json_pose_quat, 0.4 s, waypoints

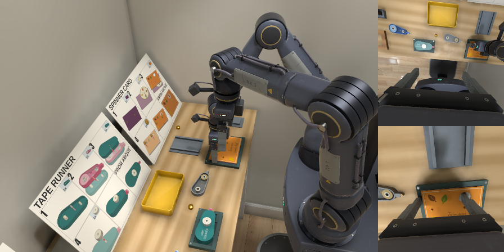R 440 -164 27, -1 0 -100, 0 -100 0, 103. L 371 67 324, 0 0 -100, 0 -100 0, 110. Base. Camera 257 795 955, 23 -74 -63, -97 -25 -5
{"right": {"position": [0.440, -0.164, 0.027], "rotation": [0.001, -1.000, 0.001, 0.003], "gripper": 0.103}, "left": {"position": [0.371, 0.067, 0.324], "rotation": [0.000, -1.000, 0.000, 0.001], "gripper": 0.110}, "base": [0.000, 0.000, 0.000]}

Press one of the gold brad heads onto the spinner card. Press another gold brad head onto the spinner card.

{"right": {"position": [0.456, -0.174, 0.053]}, "left": {"position": [0.387, 0.074, 0.288], "rotation": [0.000, -1.000, 0.004, 0.001], "gripper": 0.070}}
